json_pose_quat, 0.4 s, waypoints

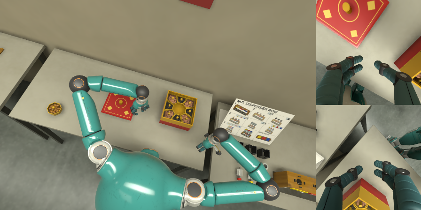R 345 -264 154, -1 0 -100, -82 58 1, 26, tips 0 -22 146, 12 21 147, -12 21 147. L 394 176 144, -3 0 -100, 66 -75 -2, 26, tips 0 22 146, 12 -21 146, -12 -21 147. Base. Camera -43 37 1208, 44 4 -89, 37 -92 14
{"right": {"position": [0.345, -0.264, 0.154], "rotation": [0.004, 0.459, -0.889, -0.004], "gripper": 0.026, "thumb": [0.000, -0.022, 0.146], "index": [0.012, 0.021, 0.147], "middle": [-0.012, 0.021, 0.147]}, "left": {"position": [0.394, 0.176, 0.144], "rotation": [0.006, -0.935, -0.353, 0.012], "gripper": 0.026, "thumb": [0.000, 0.022, 0.146], "index": [0.012, -0.021, 0.146], "middle": [-0.012, -0.021, 0.147]}, "base": [0.000, 0.000, 0.000]}

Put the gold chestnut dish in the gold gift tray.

{"right": {"position": [0.345, -0.264, 0.155], "rotation": [0.004, 0.459, -0.889, -0.003]}, "left": {"position": [0.345, 0.327, 0.145], "rotation": [0.005, -0.934, -0.357, 0.003], "gripper": 0.025, "thumb": [0.000, 0.022, 0.145], "index": [0.012, -0.021, 0.147], "middle": [-0.012, -0.020, 0.146]}}
